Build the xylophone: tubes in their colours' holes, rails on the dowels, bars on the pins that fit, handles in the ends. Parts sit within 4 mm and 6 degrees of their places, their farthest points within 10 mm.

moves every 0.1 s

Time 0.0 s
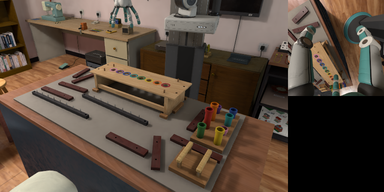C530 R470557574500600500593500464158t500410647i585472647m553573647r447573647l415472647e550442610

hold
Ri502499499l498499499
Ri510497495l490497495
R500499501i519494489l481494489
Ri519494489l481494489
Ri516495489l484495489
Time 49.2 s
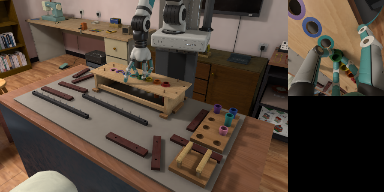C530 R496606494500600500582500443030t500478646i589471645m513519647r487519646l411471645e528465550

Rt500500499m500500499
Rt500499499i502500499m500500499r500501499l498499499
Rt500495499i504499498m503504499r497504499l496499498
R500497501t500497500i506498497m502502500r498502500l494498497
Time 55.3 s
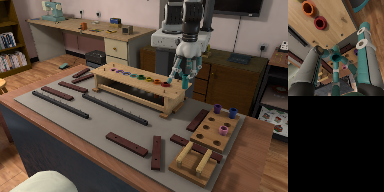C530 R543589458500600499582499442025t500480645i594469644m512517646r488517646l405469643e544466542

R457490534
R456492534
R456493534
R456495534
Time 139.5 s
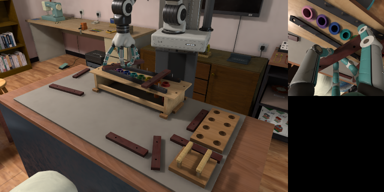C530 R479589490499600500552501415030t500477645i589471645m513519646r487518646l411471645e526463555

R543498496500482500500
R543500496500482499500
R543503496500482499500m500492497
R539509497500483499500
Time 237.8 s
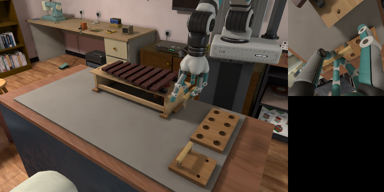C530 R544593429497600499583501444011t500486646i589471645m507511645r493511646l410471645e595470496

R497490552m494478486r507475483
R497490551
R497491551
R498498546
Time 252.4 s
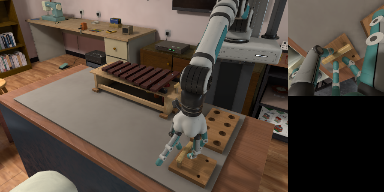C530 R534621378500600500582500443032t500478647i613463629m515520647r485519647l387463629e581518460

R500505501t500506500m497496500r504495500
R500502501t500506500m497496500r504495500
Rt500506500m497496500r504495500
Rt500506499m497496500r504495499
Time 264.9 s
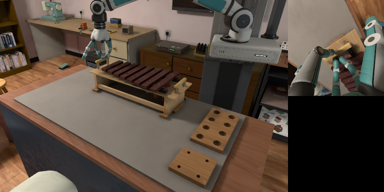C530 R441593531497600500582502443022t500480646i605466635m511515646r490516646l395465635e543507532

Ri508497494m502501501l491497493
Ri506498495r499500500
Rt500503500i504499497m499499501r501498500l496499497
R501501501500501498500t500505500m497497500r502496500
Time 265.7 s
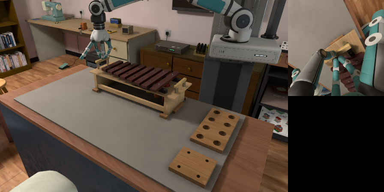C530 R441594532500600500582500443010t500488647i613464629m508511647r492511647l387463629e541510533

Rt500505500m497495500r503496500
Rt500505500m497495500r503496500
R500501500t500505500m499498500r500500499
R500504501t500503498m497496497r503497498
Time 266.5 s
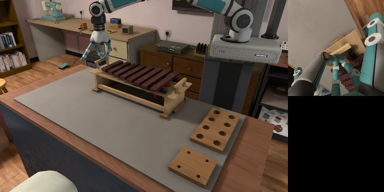C530 R441596532499600500582500443000t500499642i608465633m506507646r494507646l392465633e541511533

R502514500t500519484i494502505m484480482l507502506
R502517500t500493505i506498495m500501501r499502501l493498494
R502518500t500496505
hold
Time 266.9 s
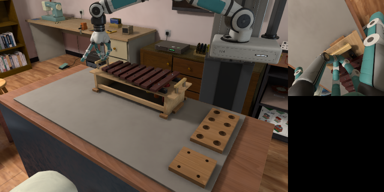C530 R441597532499600500582501443002t500501642i611464631m507511648r493511647l390464632e540512533

R503515499t500495504m498497498r502497499
Rt500495502i499500500m496492496r504493497l500500499
Ri498501502r504493496l502500501
Ri498501502l502500502
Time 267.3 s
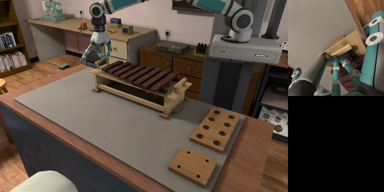C530 R441597532499600500582501443002t500501641i611464630m507511648r493511647l389464631e540512533

Ri496501503m496493496l504501503
R502510500
R502506500
R502501500
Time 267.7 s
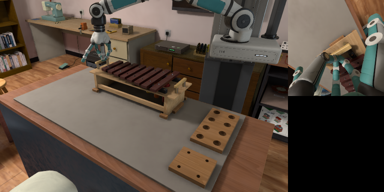C530 R441597532500600499582500443001t500500641i607465634m507510648r493510647l393465634e541512533

R501497500
R501496500i499500501l500500501
hold
R502498501
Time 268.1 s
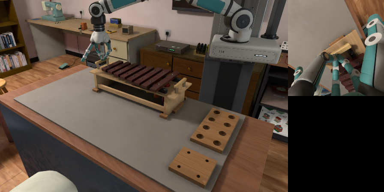C530 R441596532500600500582500443000t500498643i607465634m507508647r493509647l392465634e541511533

Rt500499500m495494496r504495497l500500499
Rt500497504i506498495m497497500r503498500l495498495
Rt500498504m495495502r504497500
R501499500t500502499i504499497m494493495r505494496l494498495
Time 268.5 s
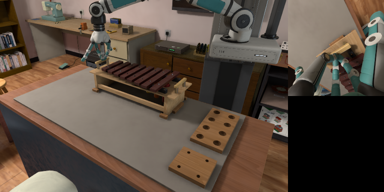C530 R441596532500600500582500443001t500496646i611463631m506508650r493508648l392464633e541511533

Rt500508495i494502505m491489492r508490493l501501501
Rt500519486i494502505m485480484r514482486l503501503
Rt500526479i494502505m481475478r518477479l506502505
Rt500525480i494502505l506502505
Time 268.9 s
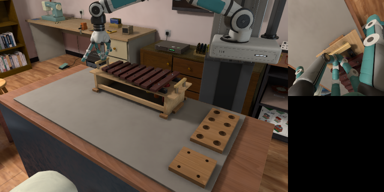C530 R441596532500600499582500443000t500499644i606465635m506506649r494506647l395466636e541511533

Ri494502505l505502504
Ri494502504l503501502
R501499500i497501502l503501502
Ri499501501
Rt500522481i496502502m481477478r517479480l503501502
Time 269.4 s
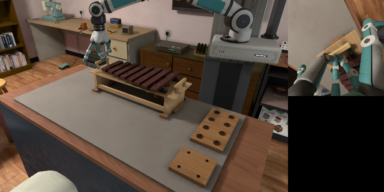C530 R441596532500600500582500443000t500499644i600467640m506506649r494507647l400467640e541511533

Ri496502502l503501502
Rt500521481i498501501m482477479
R501497500t500518483m484480481r515482482
R501492500t500499493i507497496m496498494r504497493l495498496
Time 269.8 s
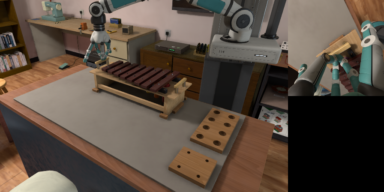C530 R441596532500600500582500443000t500499643i597469641m506506649r494506647l402468641e541511533

R502483500t500474502i512496491m510517500r490517500l488496491
R504471499t500461504i514495489m516526501r480531504
R507463497t500466505m517527502r483526503l490497492
R512462493t500480502i508497493m513518500l494498495
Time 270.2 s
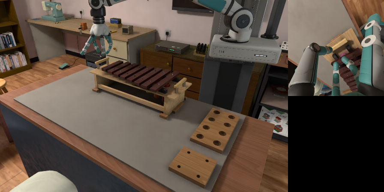C530 R442585531500600500582500443050t500466646i609465633m517525648r480528649l391464633e543505532

R515468491t500494500i504499496m506508499l496499496
R513478492t500499500r499501499
R508488495t500501500m500500499
R504495498r501499500l496499496
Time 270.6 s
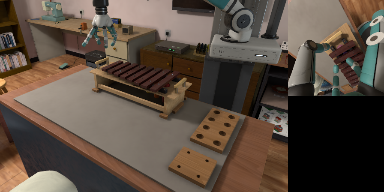C530 R447575528500600500582500443064t500460646i613464629m523533647r476533647l390464632e548497531

R502498500l496499496
Rm500499500
hold
Rt500501501r500499500
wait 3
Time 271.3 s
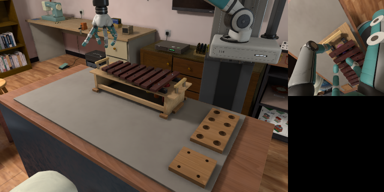C530 R447575528500600500582500443062t500462647i613463629m523532647r477531647l390464631e548497531

R499505502t500503500m498497500r502497500l498499498
R496514504t500506500m496494500r505494500
R491527507t500509500m494492500r506492500
R488538510t500511500m493491500r507490500
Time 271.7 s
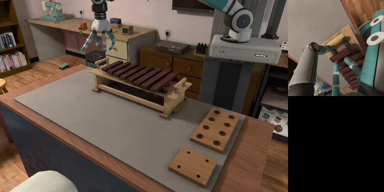C530 R444583530500600500582500443047t500469647i613463629m519526647r481526647l389464631e546501532

R488543509t500504499m498498499r501498499
R491540506t500509496i498501502m495493496r505492496l499500499
R497529503t500502500i500500501m499498500r502498500l498499498
R501517501t500503501m498497501r503497501
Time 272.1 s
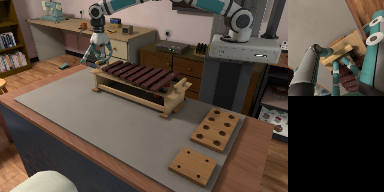C530 R441599532500600499582500443033t500476645i613464629m515521646r485520646l389464631e540512533

R502506500t500501502
R501502500t500503499m498497499r502497499
Rt500515492i498500502m492489493r508488493l501501501
Rt500501500i501499498m499499500r500499500l499500499
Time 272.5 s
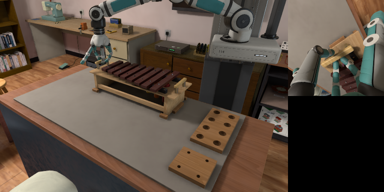C530 R441600532500600500582500443019t500484643i611464631m511515644r490514644l389464631e540513533

Rr500501501
Rt500492504m501501504r497505503
Ri502500499
Rm497496500
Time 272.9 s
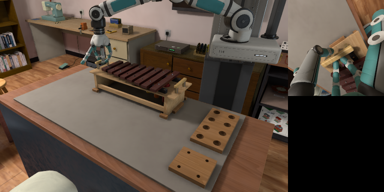C530 R441600532500600500582500443027t500477647i613463629m512516647r488518646l389464631e540513533

Rm496495499
Rm496495499
Rm497496500
Rt500505498m498497498r502497498
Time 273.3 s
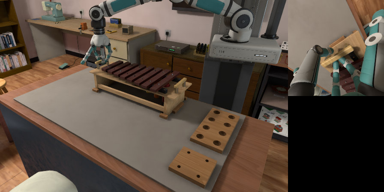C530 R441600532500600500582500443025t500476647i613464629m508513647r487518646l389464631e540513533

Rt500516492i497501502m493489492r508488493l501500500
Rt500525485i494502505m488482485r513481487l504501503
Rt500524484i494502505m487480484r513482487l506502505
Ri494502505r510487490l505502504
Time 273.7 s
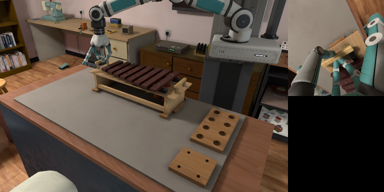C530 R441601532500600500582500443010t500485643i608465634m506510644r493510642l397466637e540513533

Ri494502505r509487491l503501502
Ri494502505m489481485r508487491l502501501
Ri494502504
Ri494502504l499499499
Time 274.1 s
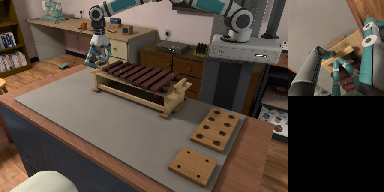C530 R441601532500600499582500443010t500485643i601468639m506510644r493510642l404469642e540513533

Ri493502504m489480485l497499498
Ri493502504
hold
Ri494502503
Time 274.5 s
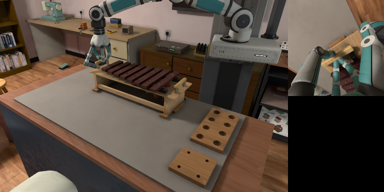C530 R441600532500600499582500443010t500485643i594470643m506510645r493510642l403468642e540513533

hold
hold
R503499500
R504500499
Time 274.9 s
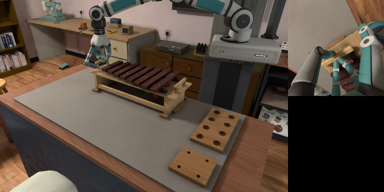C530 R441601532500600499582500443010t500485643i590471645m505510644r493510642l402468641e540513533

R505501498
R504503498i499500501m491480485r508488491
R504505499
R503507499
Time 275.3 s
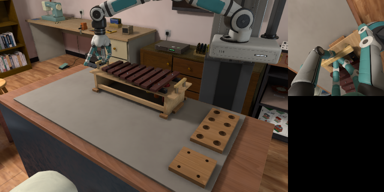C530 R441601531499600500582501443010t500485643i590471645m506510644r493510642l402468641e540512532

hold
hold
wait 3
R503503500
R503500500
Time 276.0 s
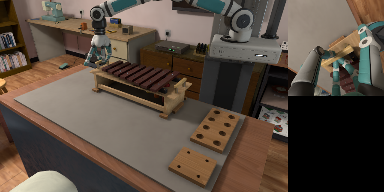C530 R441601531499600500582500443010t500485643i589471645m506510644r494510642l402468641e540512532

R502499500
Rt501521486i501500499m492479485
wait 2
Rt500511493i499500500m496489493r504494496l499500499
Rt500500499i499500501m499500500r500500501l499500500
Rt500501500m499500500r500499500
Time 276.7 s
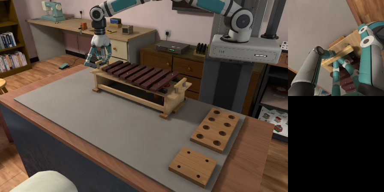C530 R441601531500600500582500443011t500484644i589471645m506510645r493510642l403469642e540512532

R502500500t500501500m499500500r500500499
Rr501499499
Rm499499499l501500501
Rt500503498l500500501
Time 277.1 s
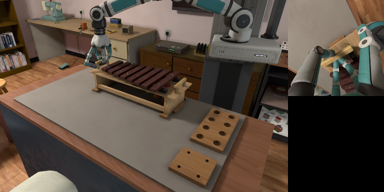C530 R442601531500600500582500443013t500482645i589471646m506511645r492511643l402468641e540512532

R502496500t500504498l501500501
R502490500l500499500
R501486500t500504497l500499500
R501484500t500505497m499498499l499500500
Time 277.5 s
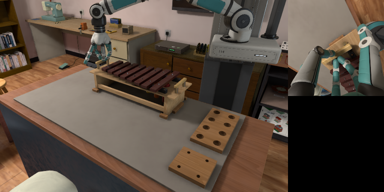C530 R442597531500600500582500443011t500485643i589471646m507511645r493511643l403468642e541510532

R501488500
Rt500498502i510497494m502502500r499502501l494499496
Rt500495504i513496492m504505501r497504503l494498496
Ri513496492m504506501r496505503l489496492
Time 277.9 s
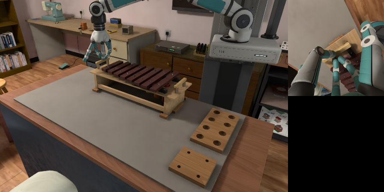C530 R442595531500600500582500443015t500483644i598468641m509512645r491512644l398467639e541510532

Rt500496503i513496491r497504503l494498495
Rt500499502i513496490m499498501r500500502l490497491
R501500501t500503501m499497501r501498501
R500500502t500505500r502497500
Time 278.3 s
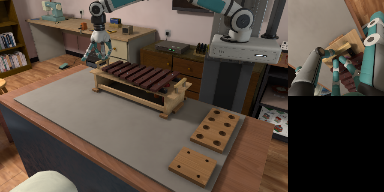C530 R442595531500600500582500443018t500483647i611464631m510513647r490514647l392465634e541510532

R500500502t500505500m497496500r503496500
R501500501t500505500m497496500r503496500
R501500500t500505500m497496500r503496500
Rt500505500m497496500r503496500
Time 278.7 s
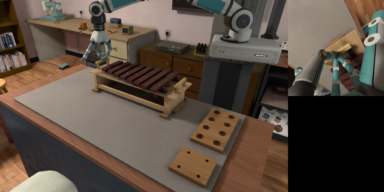C530 R441596532500600500582500443008t500489647i612464630m508510648r493510647l391465633e541510533

Rt500505500m500500499r501499499
Rt500505500m500500499
R501501501t500503500m498497499r501498499
R502502501t500504497i499500500m495493497r504493497l497499497
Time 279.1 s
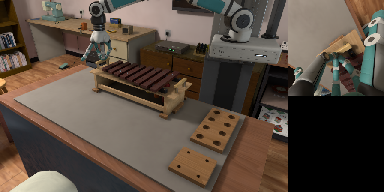C530 R441596532500600500582500443006t500493647i612464630m508511648r493511647l391465633e541511533

R502505500i498500501l498499498
R502507500i498500502l499499499
R502509500t500504497i497501503l499500499
R503512499i497501503l499500499
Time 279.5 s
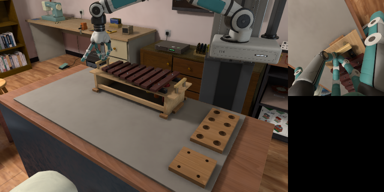C530 R441596532499600500582500443005t500492646i610464632m506510648r494510648l391465633e541511533

R503513499
R503515499t500506496m495493495r505493495l499500499
R503516499t500507496i498501501m495492495
Rt500508496i498501502m494491495r505492495l499499499
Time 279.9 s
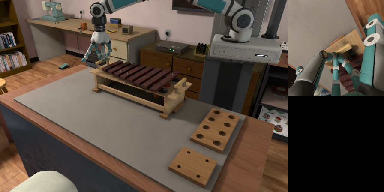C530 R441597531498600500582501443005t500492646i607465634m506509647r494510647l394466635e541510532

Rt500509495i497501502m494491494r506491494l499499499
Rt500510495i497501502m493490494
Rt500511494i498501501m493489493r507490493l499500499
Ri498501502r507489493
Rt500512493i498501502m492488492r508488492
Rt500513492i497501502m491487491l499500499
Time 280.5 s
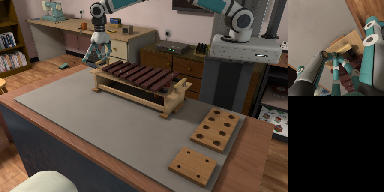C530 R441597532498600500582501443005t500492646i604466637m506510648r494510647l396466637e541510532

Rt500514492i499500501r509487491
R503515499t500515491i499500501m491486490
R503516499i498500501m490486489r510486490l498499498
R503517499t500516490i501500499m490485489r510485489l498499498
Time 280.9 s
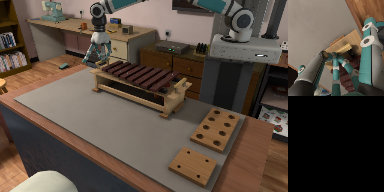C530 R441597531498600500582501443005t500492646i601467639m506510647r494510647l398467638e541511532

R503517499t500517489m489484488
Rt500518488i499500500r511484488l497499498
Ri497501502m488483488r511483488
Rt500519487i496501503m488482487r512483487l497499498
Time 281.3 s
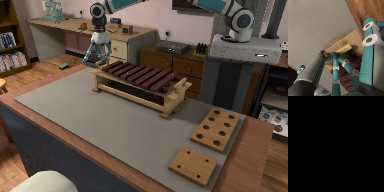C530 R441597531498600500582501443005t500492646i600467639m506510648r494510647l397467638e541511532

Rt500520486i495502503m488482486r512482486
Rt500521486i497501502m487481486
Rt500521485m487481485r513481485l501500501
Rt500522484i498501501m486480484
Rt500523484r514480484
Rt500523483i497501501m486479483r514479483
R503513500t500524482i497501501m485478482l501501501
